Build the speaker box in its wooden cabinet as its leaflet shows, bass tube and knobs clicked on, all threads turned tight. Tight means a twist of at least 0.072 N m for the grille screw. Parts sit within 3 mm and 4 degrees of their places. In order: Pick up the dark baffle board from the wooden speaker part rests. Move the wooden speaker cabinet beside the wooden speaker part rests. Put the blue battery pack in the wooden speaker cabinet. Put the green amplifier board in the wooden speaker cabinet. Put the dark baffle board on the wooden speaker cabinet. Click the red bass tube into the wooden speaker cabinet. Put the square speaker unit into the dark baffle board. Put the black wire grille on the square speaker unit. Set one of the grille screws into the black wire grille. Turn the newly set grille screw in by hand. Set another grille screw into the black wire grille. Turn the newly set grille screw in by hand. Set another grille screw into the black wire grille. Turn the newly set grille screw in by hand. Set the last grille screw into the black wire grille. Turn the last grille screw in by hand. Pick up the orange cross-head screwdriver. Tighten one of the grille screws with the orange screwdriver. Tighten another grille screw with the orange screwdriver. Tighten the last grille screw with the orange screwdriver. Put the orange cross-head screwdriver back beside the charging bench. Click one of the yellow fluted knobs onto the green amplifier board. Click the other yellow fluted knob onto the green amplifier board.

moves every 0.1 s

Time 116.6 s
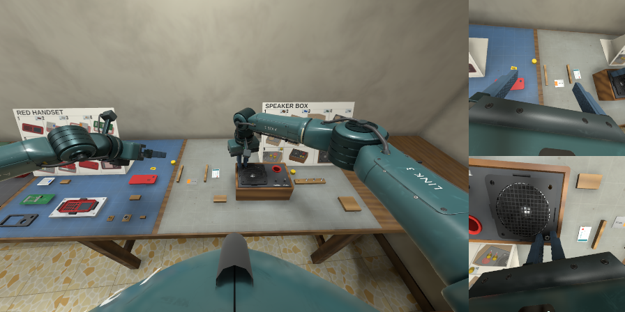C542 R509619364500600500409500459015e562550311 L428590353519571568597499474110e369542258 E500543

R500500500500467500500
R500500500500488500500
R500500500500498500500
hold
hold
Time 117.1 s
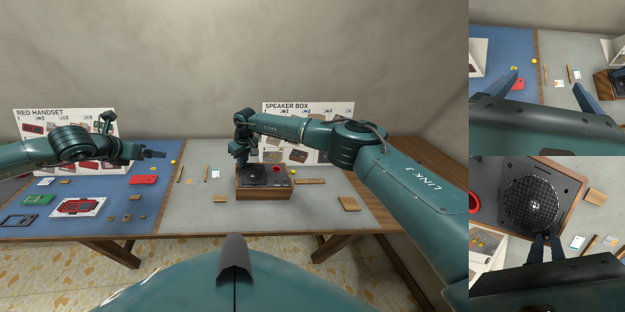C542 R509619364500600500419500442015e562550311 L428590353519571568597499474110e369542258 E500543

R500500500500500500485
hold
hold
hold
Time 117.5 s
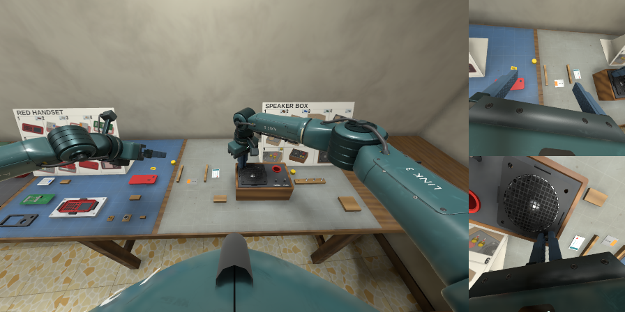C542 R509619364500600500419500442008e562550311 L428590353519571568597499474110e369542258 E500543

R500500500500513500500
R500500500500535500500e501496500
R500500500499550500500
R500500500499555500500
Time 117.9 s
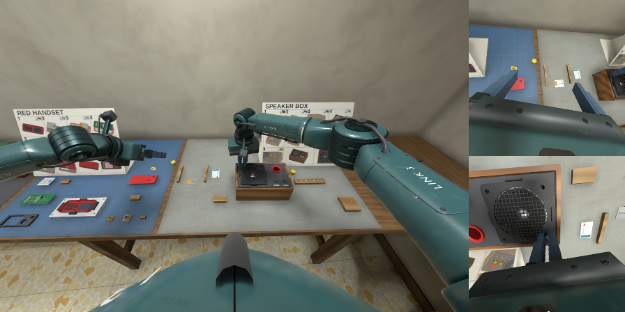C542 R509620364500600500400500491008e562549311 L428591353519571568597499474110e369542258 E500543

R500500500499557499500
R500500500499557499500
R500500500499556499500
R501499500500556499500
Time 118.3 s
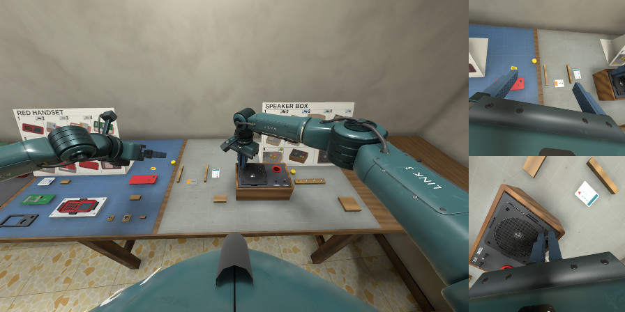C542 R509620364500600500427500568008e561549311 L428591353519571568597499474110e369542258 E500543

R501499500500557499500
R501499500499557500500
R501499500499556500500
R501499500499557499500
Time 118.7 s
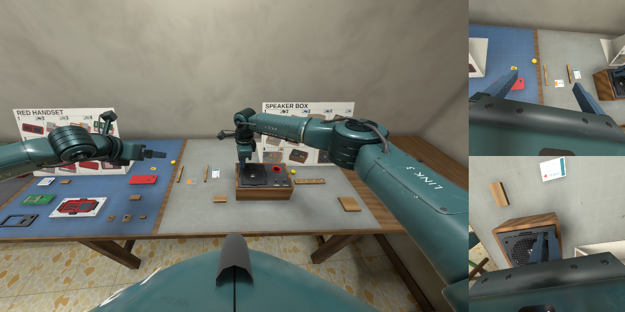C542 R509620364499600500501500600008e562549311 L428591353519571568597499474110e369542258 E500543

R501499499499557499500
R501499499499557499500
R501499499499556499500
R501499499499556499500
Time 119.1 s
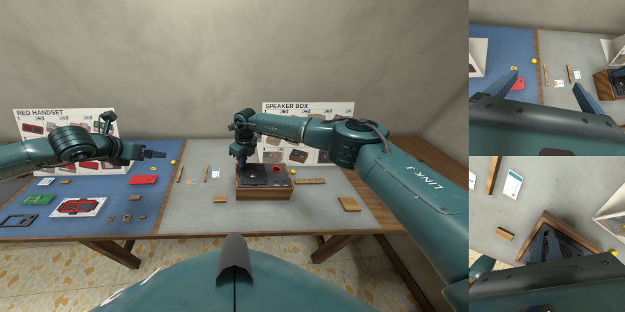C542 R509620364500600500575500567008e562549311 L428591353519571568597499474110e369542258 E500543

R501499499499556499500
R501499499499557499500
R501499499499557499500
R500499499499556500500
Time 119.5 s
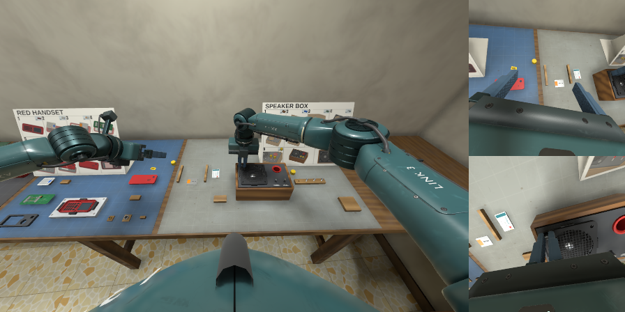C542 R509620364500600501599500489008e562549311 L428591353519571568597499474110e369542258 E500543

R500499499499556500500
R500499499499557499500
R500499499499557499500
R500499499499556500500
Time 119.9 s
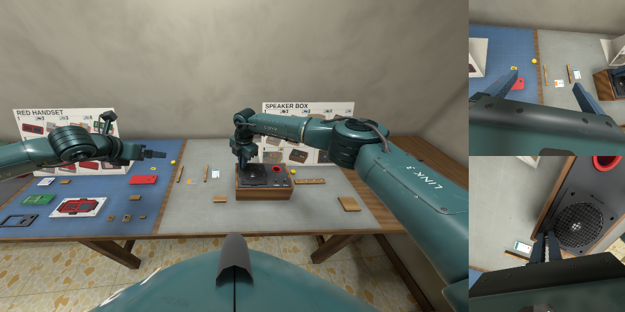C542 R509620364500600501559501419008e562549311 L428591353519571568597499474110e369542258 E500543

R500499499499556500500e499496501
R500499499499557500500
R500499499499557500500
R500499499499556500500
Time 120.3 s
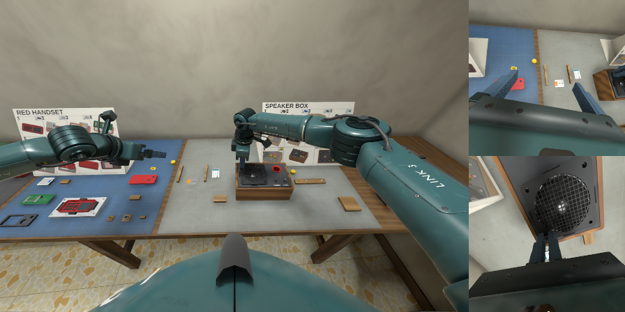C542 R509620364500600501480501402008e562548311 L428590353519571568597499474110e369542258 E500543

R500499500499544500500
R500499500499522500500
R500499500499506500500
hold
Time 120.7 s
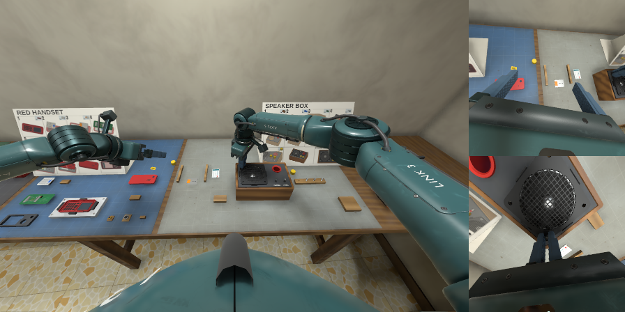C542 R509620364500600500452500412008e561548311 L428590353519571568597499474110e369542258 E500543

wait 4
R500498499
hold
hold
hold
R500498500500500500510
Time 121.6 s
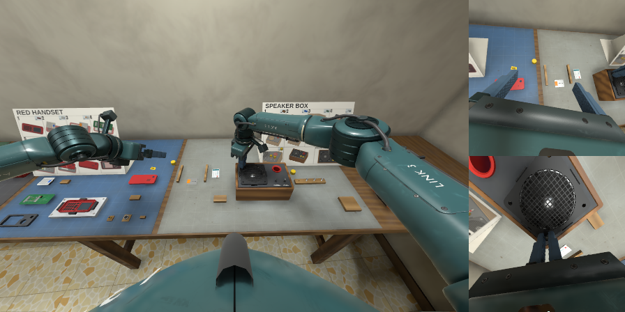C542 R509620364500600500452500412008e562548311 L428590353519571568597499474110e369542258 E500543

R500498500500500500507
hold
hold
hold
R500501499
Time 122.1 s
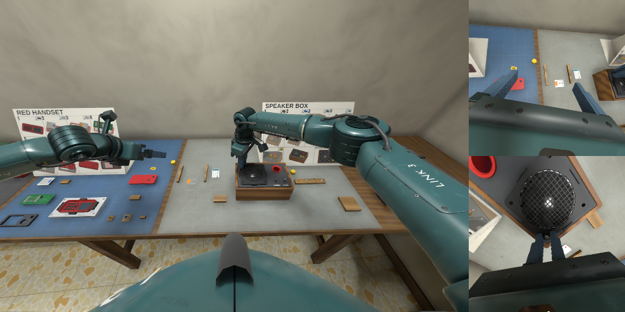C542 R509619364500600500452500412015e562547311 L428590353519571568597499474110e369542258 E500543

R500501499500488500500
R500501500501466500500
R500500500501449500500
R500500500501444501500
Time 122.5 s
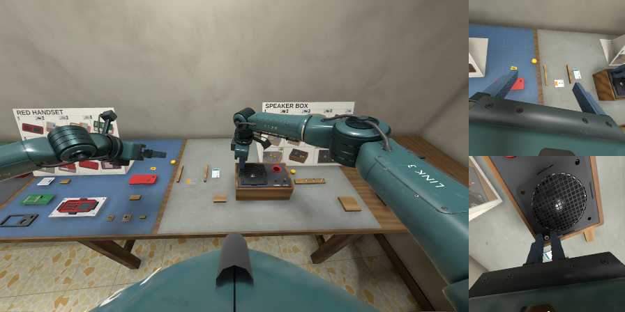C542 R509619364500600500493500400015e562548311 L428590353519571568597499474110e369542258 E500543

R500500500500443501500
R500500500500444500500
R500500500501444500500
R500500500501443501500
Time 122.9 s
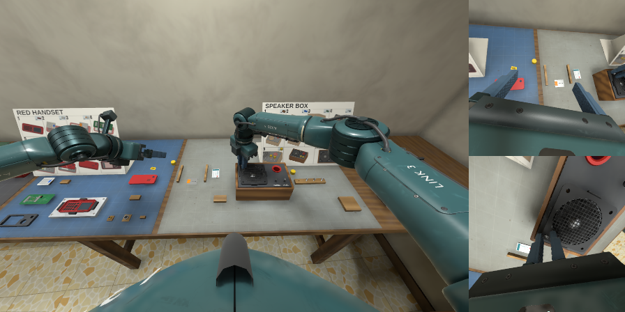C542 R509619363500600500569500428015e562548311 L428590353519571568597499474110e369542258 E500543

R500500500501443501500
R500500500501443500500
R500500500501443500500
R500499500501444501500
